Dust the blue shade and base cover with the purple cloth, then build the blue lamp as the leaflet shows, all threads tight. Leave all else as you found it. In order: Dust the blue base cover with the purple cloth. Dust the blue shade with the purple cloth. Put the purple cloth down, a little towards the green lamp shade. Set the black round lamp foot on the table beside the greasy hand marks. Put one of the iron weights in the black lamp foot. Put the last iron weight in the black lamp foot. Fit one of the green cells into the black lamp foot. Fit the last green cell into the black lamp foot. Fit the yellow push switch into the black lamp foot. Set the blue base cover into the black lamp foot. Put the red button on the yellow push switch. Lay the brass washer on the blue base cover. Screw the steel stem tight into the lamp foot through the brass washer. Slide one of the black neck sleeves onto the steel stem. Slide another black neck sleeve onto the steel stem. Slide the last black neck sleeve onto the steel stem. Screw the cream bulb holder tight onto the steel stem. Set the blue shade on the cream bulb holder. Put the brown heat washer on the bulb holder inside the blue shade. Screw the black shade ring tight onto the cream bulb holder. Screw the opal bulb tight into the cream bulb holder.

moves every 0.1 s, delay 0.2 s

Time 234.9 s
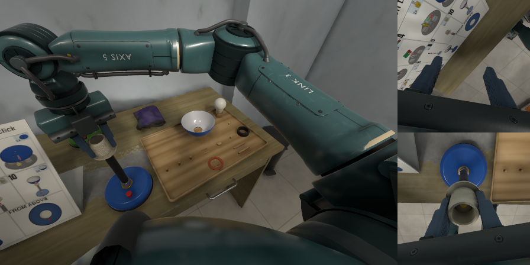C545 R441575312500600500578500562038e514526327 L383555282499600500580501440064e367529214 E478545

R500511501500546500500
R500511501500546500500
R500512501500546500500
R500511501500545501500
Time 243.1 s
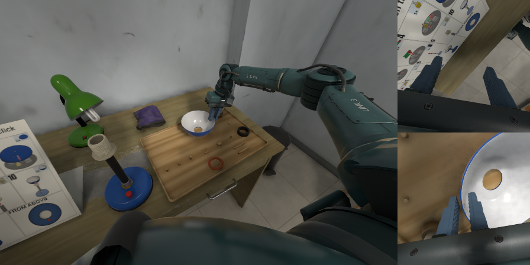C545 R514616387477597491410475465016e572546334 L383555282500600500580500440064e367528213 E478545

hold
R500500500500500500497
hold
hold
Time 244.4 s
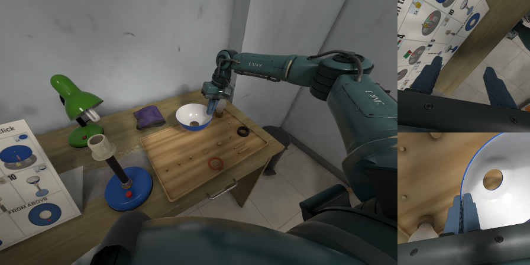C545 R509601381477597492410476465003e575538333 L383555282500600500580500440064e367528213 E478545

R470461464
R470461464
R470461464
R470461463e483476500
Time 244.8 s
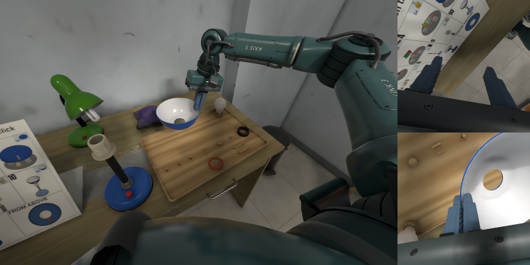C545 R495583365477597492410476465003e574530333 L383555282500600500580500440064e367528213 E478545

R470461463
R470461464
R470461464
R470461464
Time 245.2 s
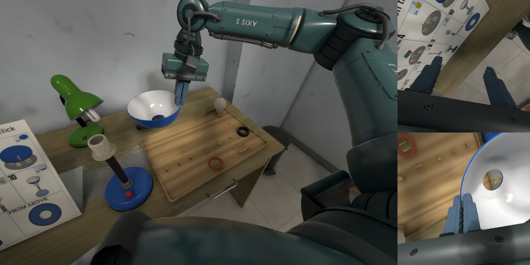C545 R482566349477597492410476465003e567520333 L383556282500600500580500440064e367528213 E478545

R470461464
R470462464
R471468465
R475493469
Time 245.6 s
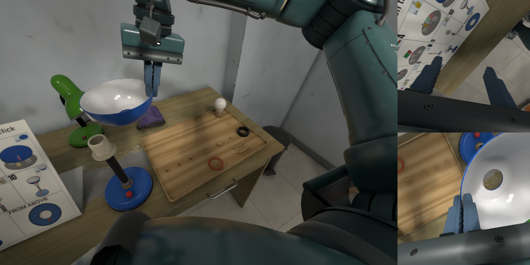C545 R469549333477597492410475465003e555510331 L383556282500600500580500440064e367529213 E478545

R480521477
R490531489
R497527497e500507503
R500515500
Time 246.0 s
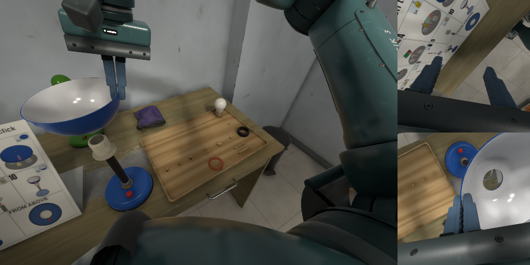C545 R458545319477597492410475465003e544506329 L383556282500600500580500440064e367529214 E478545

hold
hold
hold
hold
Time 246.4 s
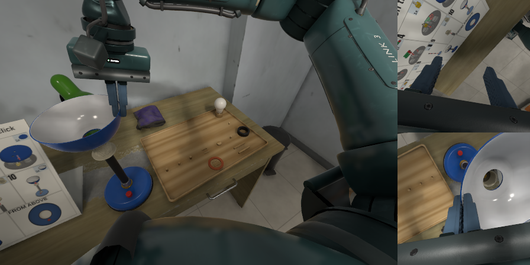C545 R457553318477597491410475465003e544507330 L383555282500600500580500440064e367528213 E478545

R500505500501500500500
R500509500501500499500
R500509500
R500509500
R501509500
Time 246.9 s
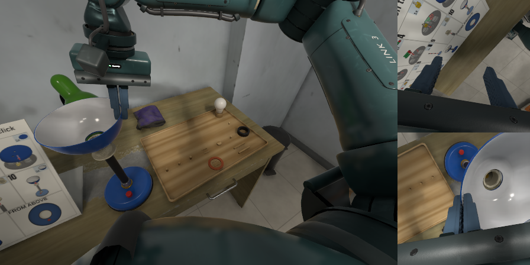C545 R457555318478597492410476465003e543508330 L383555282500600500580500440064e367528213 E478545

R500510500
R500514500
R500517500
R500515500
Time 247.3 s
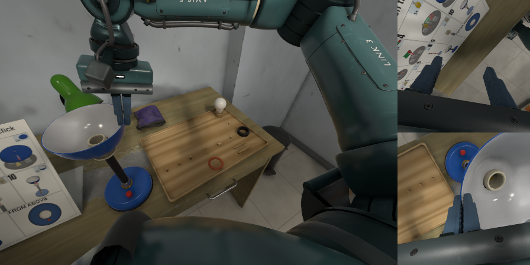C545 R457560318478597492410476465003e543510331 L383555282500600500580500440064e367528213 E478545

R500510500
R500505500
hold
R500501500501500500500
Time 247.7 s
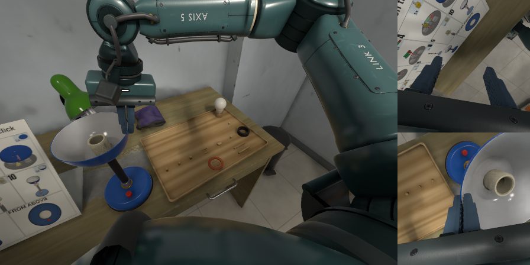C545 R457565318478597492410476465003e544512332 L383555282500600500580500440064e367528213 E478545

hold
hold
R500501500500500500517
hold
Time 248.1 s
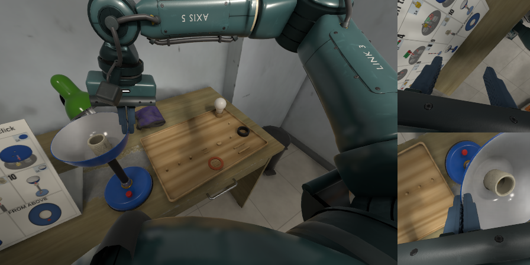C545 R457565318477597493410476465003e544512332 L383555282500600500580500440064e367528213 E478545

hold
hold
R500497500
R500485500
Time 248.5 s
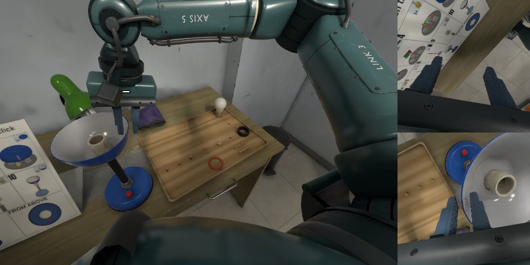C545 R457566318477597493410476465020e544512332 L383555282500600500580500440064e367528213 E478545

R500472500
R504461501500500499500
R511459503500500498540
R527487507501500497540
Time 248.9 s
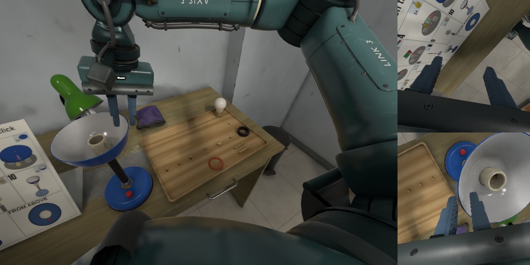C545 R457557319477597493410476465020e544510331 L383555282500600500580500440064e367528213 E478545

R541520512502500496540
R547537515501500495540
R545539514501500494533
R545539513502500494500e535515500
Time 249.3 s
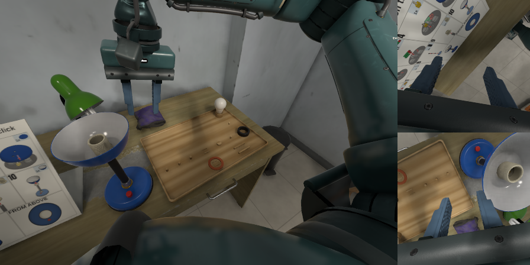C545 R471556322482598495409481464044e553508330 L383555282500600500580500440064e367528213 E478545

R545539513502500494500
R545539513502500495500
R545539513502500495500
R545539513501500494500
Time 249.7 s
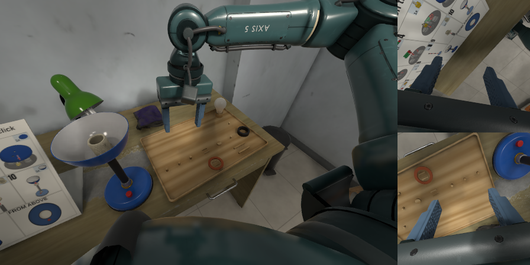C545 R491573328490600497407490464072e569516331 L383555282500600500580500440064e367528213 E478545

R542540512501500494500
R534545510502500496500e522518493
R526548508501500497500e514518496
R515541504e507516499
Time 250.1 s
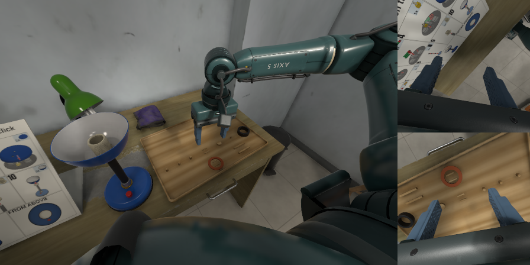C545 R510591333498600499407498464072e584525328 L383555282500600500580500440064e367528213 E478545

R506531502e501512501
R501517501
hold
R499500500501500500500
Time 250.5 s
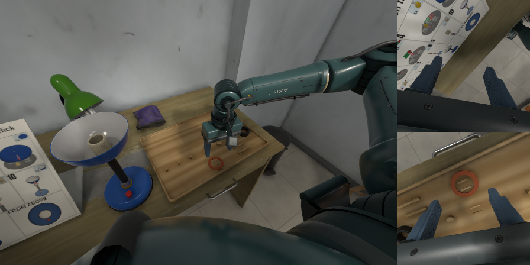C545 R516608335500600499407500463072e588532327 L383555282500600500580500440064e367528213 E478545

hold
hold
R499511500
R499522501
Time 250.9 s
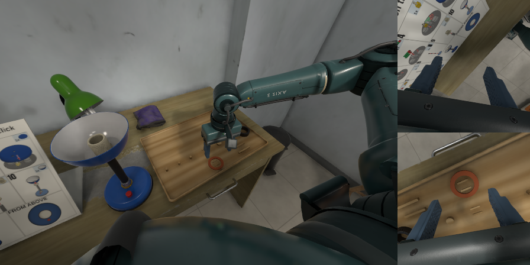C545 R516608335500600500407500463072e587533327 L383555282500600500580500440064e367528213 E478545

R499526501
R500525501
R500521500
R500517500
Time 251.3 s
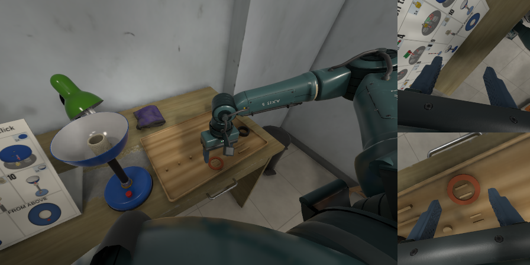C545 R515617335500600500407500463072e585536329 L383555282500600500580500440064e367528213 E478545

R500514501
R500511500
hold
R500501500
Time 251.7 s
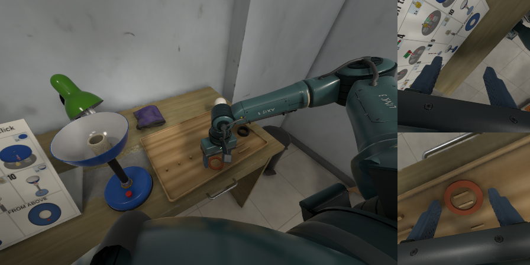C545 R515625335500600500407500463072e584540330 L383555282500600500580500440064e367528213 E478545

hold
R500500500500500500460
R500500500500500500460
R500500500500500500460
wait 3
R500500500500500500460
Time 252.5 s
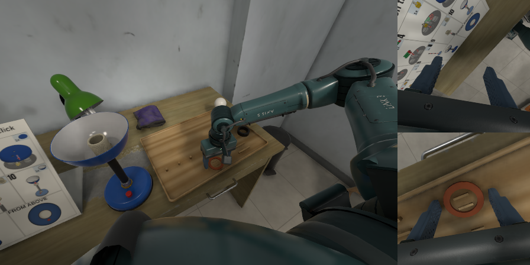C545 R515626335500600500407500463071e584540330 L383555282500600500580500440064e367528213 E478545

R500500500500500500460
R500500500500500500490
R500500500500500500490
R500500500500500500490
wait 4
R500486500e501490499
R500470500
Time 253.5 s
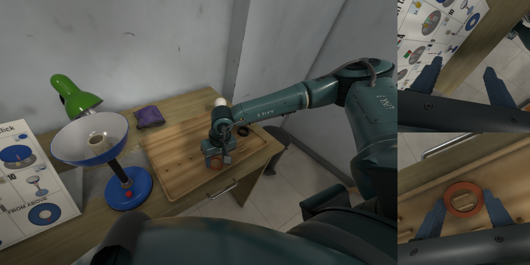C545 R515626335500600500407500463057e584540330 L383555282500600500580500440064e367528213 E478545

R500457500
R500449500
R500444499
R500443499
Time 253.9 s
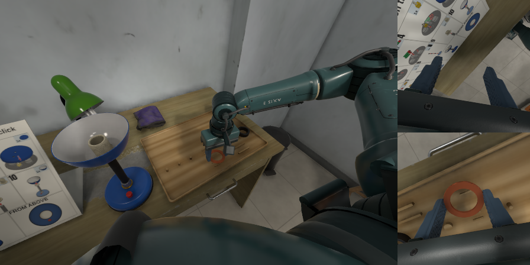C545 R515612335500600500407500463057e586536328 L383556282500600500580500440064e367529213 E478545

R500443500e504476493
R500442500e502475493
R500442499e500478494
R499444499e497479495
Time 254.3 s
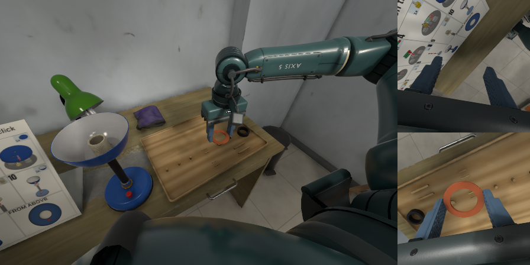C545 R515585335500600501407500463057e589525325 L383555282500600500580500440064e367528213 E478545

R493445498e490478498
R483451495e481477502
R467466490e468476507
R453484485e456479510
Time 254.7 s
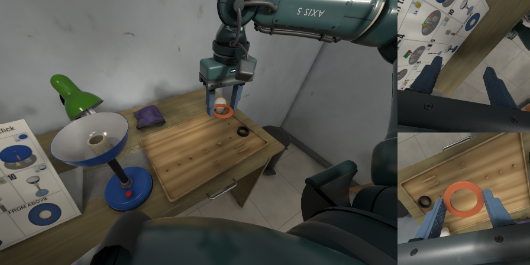C545 R513560335500600500407500463057e587516323 L383555282500600500580500440064e367529213 E478545

R446494484e450483510
R445499483e448487508
R445501483e447489505
R445501483
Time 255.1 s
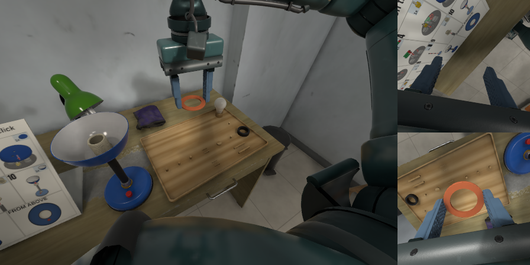C545 R492553328501600500407501463057e569506327 L383555282500600500580500440064e367528213 E478545

R445501483
R445501483
R445500483
R446501484
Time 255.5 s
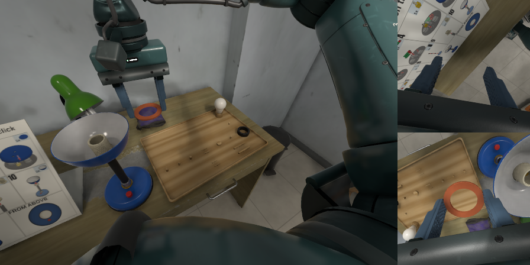C545 R468554321501600500407501463057e545502327 L383556282499600500580500440064e367528213 E478545

R450507485
R458513487
R476519493
R492522499
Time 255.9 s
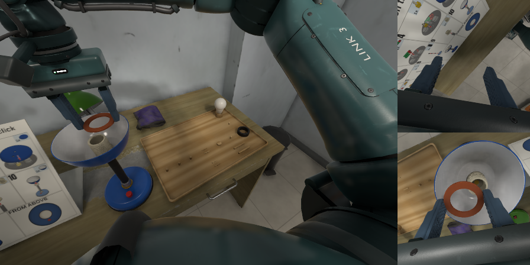C545 R445556313501600500407501463057e521503321 L383556282500600500580500440064e367528213 E478545

R500515502
R501505501
hold
hold
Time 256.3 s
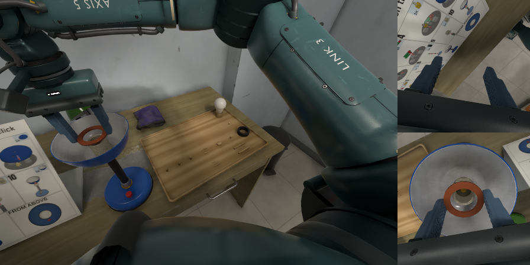C545 R441563312500600500407500463057e515507320 L383555282500600500580500440064e367528213 E478545

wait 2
R500505500
R500509500
R501510500499500500500
R501509500
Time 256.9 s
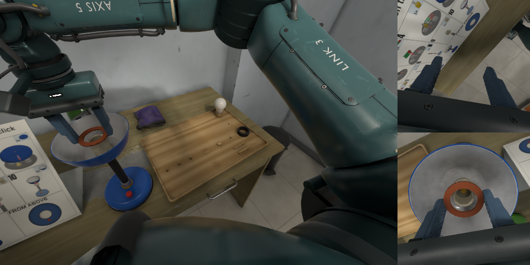C545 R441564312500600500407500463057e515507321 L383555282500600500580500440064e367528213 E478545

R500509501
R500509501
R500512500
R500514500
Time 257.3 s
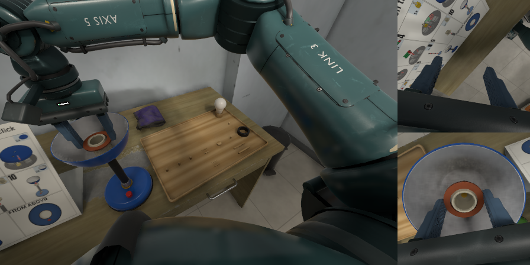C545 R441568312500600499407500463057e515509322 L383556282500600500580500440064e367528213 E478545

R500513500
R500510500
R500505500
hold
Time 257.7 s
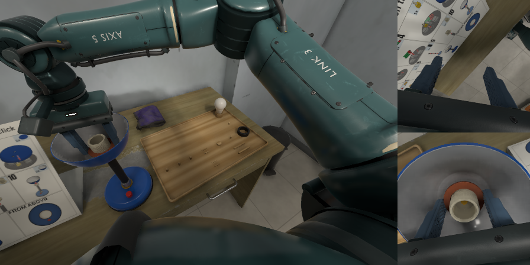C545 R441574312500600499407500463057e515512323 L383556282500600500580500440064e367528213 E478545

hold
R500500500500500500510
R500500500500500500509
hold
hold
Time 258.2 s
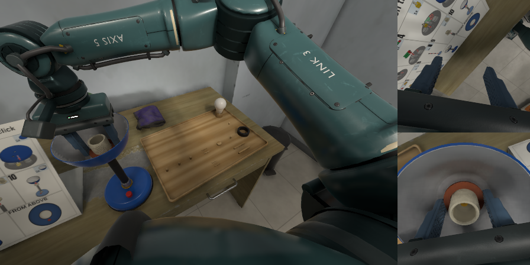C545 R441575312500600499407500463059e515512323 L383556282500600500580500440064e367528213 E478545

R500498500
R500485500
R500468500
R500454500
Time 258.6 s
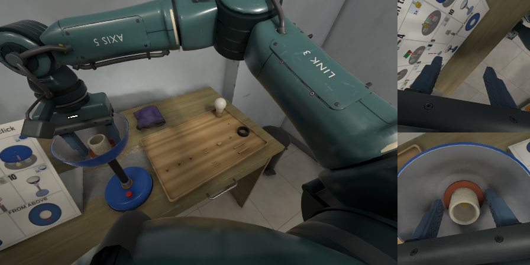C545 R441574312500600499407500463065e515512323 L383556282500600500580500440064e367528213 E478545

R502447500500499500500
R514455506500493500500
R527470515500486500500
R538494523500480500500e537498515
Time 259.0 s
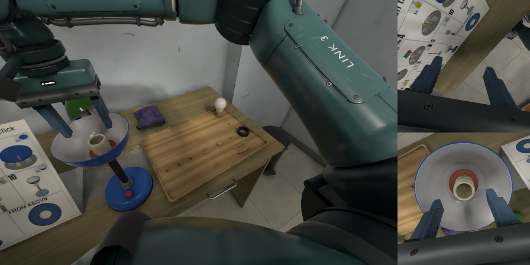C545 R441556312500600499407500463066e516504320 L383556282500600500580500440064e367528213 E478545

R544513527500475500500
R547521528500474499500
R547523529500474499500
R546522528500474500500
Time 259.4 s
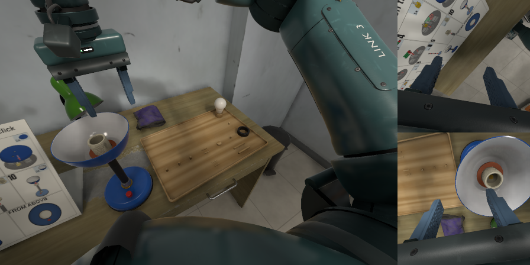C545 R457551321499600500422499438066e531503326 L383555282500600500580500440064e367528213 E478545

R547522528500473500500
R548522529500473500500
R547522528500474499500
R546521528501474499500e543516497
